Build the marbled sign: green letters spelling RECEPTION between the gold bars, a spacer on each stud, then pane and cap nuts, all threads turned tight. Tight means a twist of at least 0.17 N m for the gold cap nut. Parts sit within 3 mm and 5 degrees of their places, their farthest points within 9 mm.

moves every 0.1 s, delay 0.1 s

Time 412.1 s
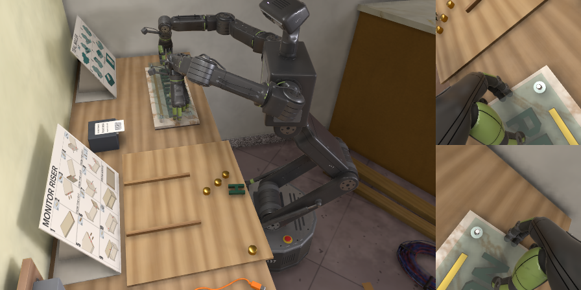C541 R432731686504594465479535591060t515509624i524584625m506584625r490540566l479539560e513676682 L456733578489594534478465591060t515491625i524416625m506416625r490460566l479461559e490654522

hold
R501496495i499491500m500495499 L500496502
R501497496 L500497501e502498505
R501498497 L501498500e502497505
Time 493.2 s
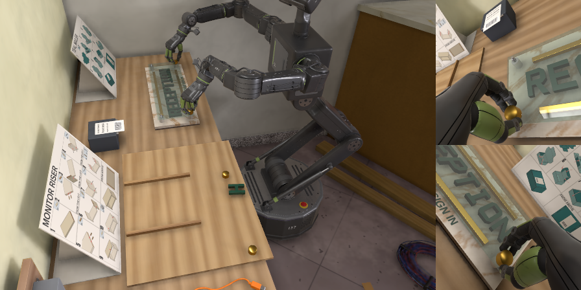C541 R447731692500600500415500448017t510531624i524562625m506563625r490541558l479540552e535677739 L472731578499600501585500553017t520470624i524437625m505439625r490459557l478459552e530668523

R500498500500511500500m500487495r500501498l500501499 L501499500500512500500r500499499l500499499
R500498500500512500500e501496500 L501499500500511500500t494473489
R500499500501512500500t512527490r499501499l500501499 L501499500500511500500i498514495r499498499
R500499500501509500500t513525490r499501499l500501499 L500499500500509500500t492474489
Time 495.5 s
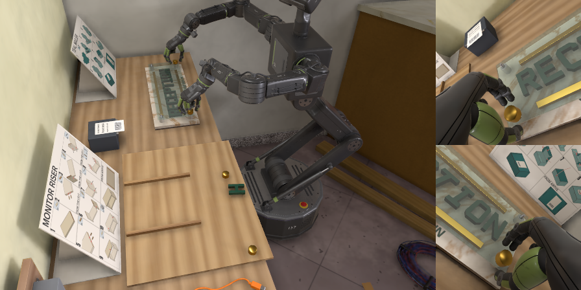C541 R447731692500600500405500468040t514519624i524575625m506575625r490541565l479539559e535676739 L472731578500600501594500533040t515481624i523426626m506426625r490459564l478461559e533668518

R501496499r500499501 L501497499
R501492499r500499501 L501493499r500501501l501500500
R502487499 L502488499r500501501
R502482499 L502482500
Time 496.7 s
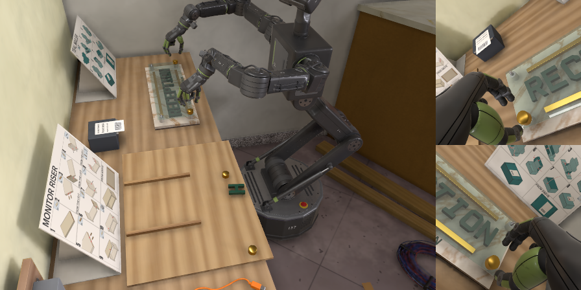C541 R447719692500600500405500468040t514519624i524575625m506575625r490540566l478539560e535674739 L472720578500600501594500533040t515481624i523426626m506426625r490460566l479461559e534662518

R502490499 L501490499
R502491499 L501491499
hold
hold
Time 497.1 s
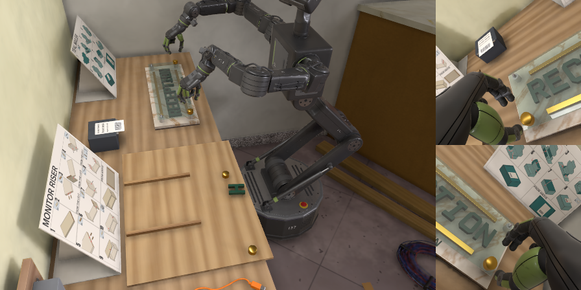C541 R447716692500600500405500468040t514519624i524575625m506575625r490540566l478539560e535674739 L472716578500600501594500533039t515480624i523426626m506426625r490460566l479461559e535660518

L502499500
hold
hold
L501499499 B500503500
B499509500
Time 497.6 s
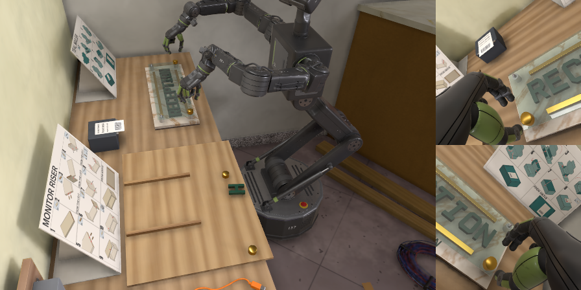C541 R447716692500600500405500468040t514519624i524575625m506575625r490540566l478539560e535674738 L472716578500600501594500533039t515480624i523426626m506426625r490460566l479461559e535660518

B498516500
B498522500
B497528500
R501498499 B496534500
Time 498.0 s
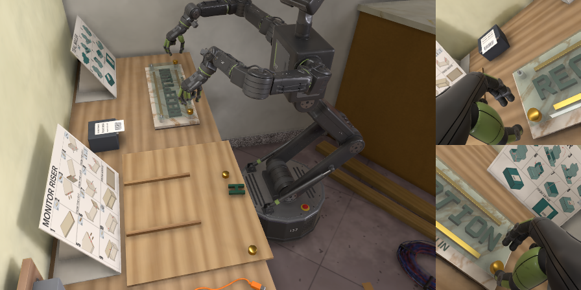C541 R449716685500600500405500468040t514519624i524575625m506575625r490540566l478539560e538674730 L475716570500600501594500533039t515480624i523426626m506426625r490460566l479461559e538660508

B496539499
B496544499
B495549500
B494554500
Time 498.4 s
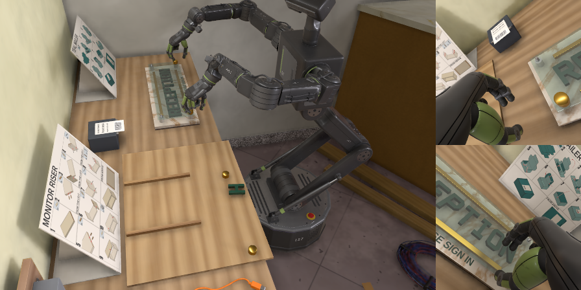C541 R455716668500600500405500468040t514519624i524575625m506575625r490540566l478539560e544674712 L480716554500600501595500533039t515480624i523426626m506426625r490460566l479461559e544660490

B494558499
B494561499
B494564500
B493567500
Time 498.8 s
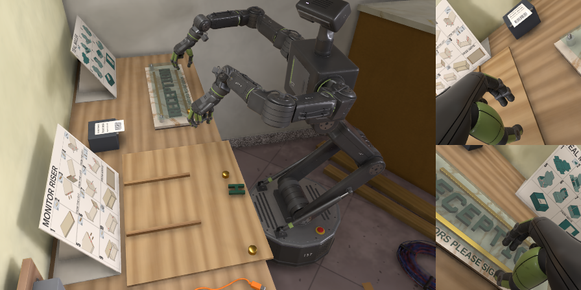C541 R463716643500600500405500468040t514519624i524575625m506575625r490540566l478539560e553674686 L488716529500600501595500533039t515480624i523426626m506426625r490460566l479461559e552660465

B493569499
B493571499
B493572499
B492572500
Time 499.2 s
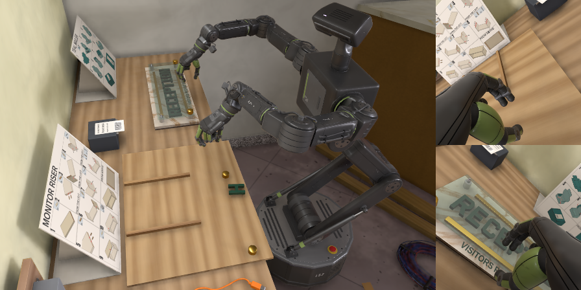C541 R473716614500600500405500468040t514519624i524575625m506575625r490540566l478539560e563674657 L498716500500600501595500532039t515480624i523426626m506426625r490460566l479461559e561660436

B492572500
B493571499
B493570499
B493568499
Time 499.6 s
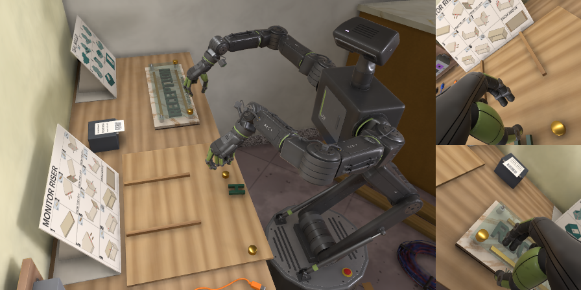C541 R483716584500600500405500469040t514519624i524575625m506575625r490540566l478539560e573674627 L507716470500600501595500532039t515480624i523426626m506426625r490460566l479461559e570660406

B493565500
B493564501
B494561499
B495557499
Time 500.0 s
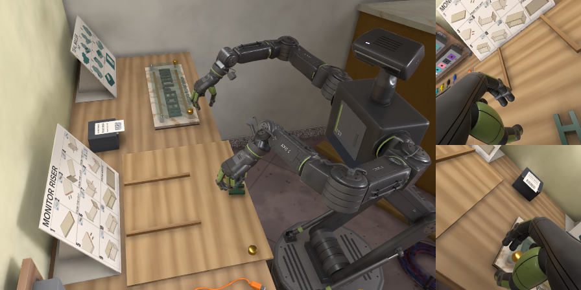C541 R491717560501600499405500469040t514519624i524575625m506575625r490540566l478539560e580673600 L515716445500600500595500532039t515480624i523426626m506426625r490460566l479461559e580661377

B495552500
B495546499
B496539499
B497534499
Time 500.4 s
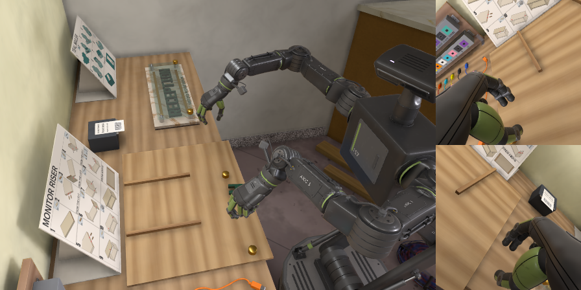C541 R498716536500600500405500469040t514519624i524575625m506575625r490540566l478539560e587673579 L523716421500600501595500532039t515480624i523426626m506426625r490460566l479461559e586661357

B497530500
B497525500
B498518500
B499512500
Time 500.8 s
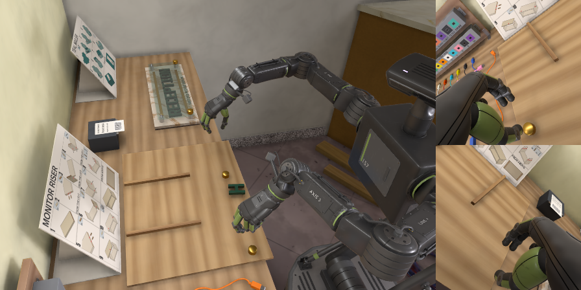C541 R502716524500600500405500469040t514519624i524575625m506575625r490540566l478539560e590673569 L526716409500600501595500532039t515480624i523426626m506426625r490460566l479461559e590661346

hold
hold
hold
hold
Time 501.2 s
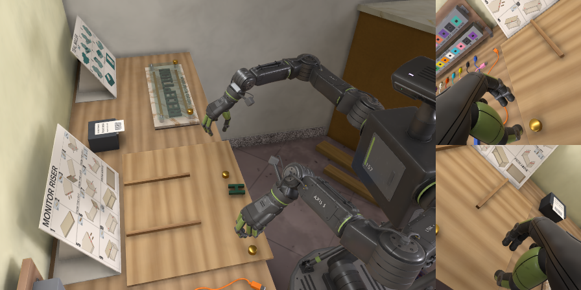C541 R502716523500600500405500469040t514519624i524575625m506575625r490540566l478539560e591673568 L526716408500600501595500532039t515480624i523426626m506426625r490460566l479461559e590661345

hold
hold
hold
hold
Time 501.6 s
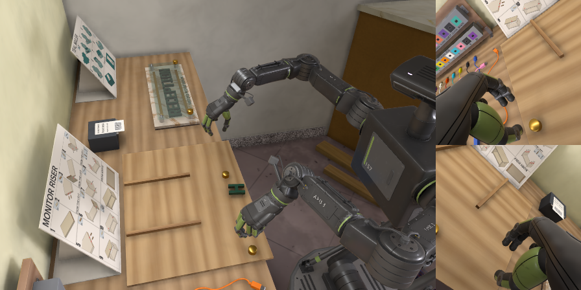C541 R502716522500600500405500469040t514519624i524575625m506575625r490540566l478539560e591673568 L527716408500600501595500532039t515480624i523426626m506426625r490460566l479461559e590661345

R503501495500501500500t501501500i500499500m500499500 L502504500500499500500
R505503487t501504500m500498500 L502507500500497500500
R507505476500502499500t501500500i500501500m500499500 L502513501501495499500
R509508466500504499500i500499500 L502518502501493499500
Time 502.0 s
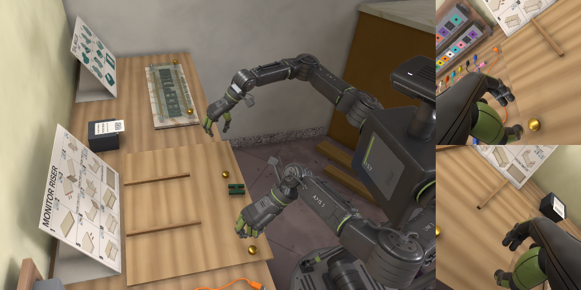C541 R503717519500600500405500470037t515521624i524574625m506573625r490540566l478539560e589673567 L527718408500600501594500535039t515480624i523426626m506426625r490460566l479461559e589662346

R511510459501505498500t500499500i500499500 L502522503500492499500
R513511456501505498500 L502523504500491499500
R512510458500504498500 L502522504501491499500
R511508463500504498500e487495489 L502520503501492499500
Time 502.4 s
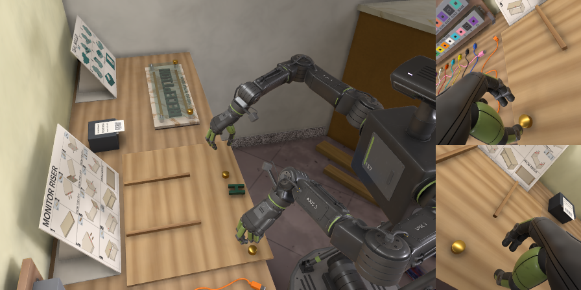C541 R508721502503600501403503477038t515520624i524573625m506573625r490540566l478539560e581672561 L527727410502600502589497546039t515480624i523426626m506426625r490460566l479461559e585667350

R508506473500503499500 L502515502501495499500
R505503484 L502509501500497500500e491501515
R504502492 L502504500500498500500
hold
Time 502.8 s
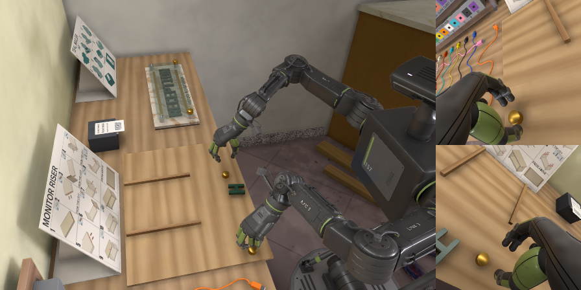C541 R510723492504600501402504481038t515520624i524573625m506573625r490540566l478539560e577669557 L528733411503600503585496553039t515480624i523426626m506426625r490460566l479461559e583669352

hold
hold
R501500499500501500500
hold
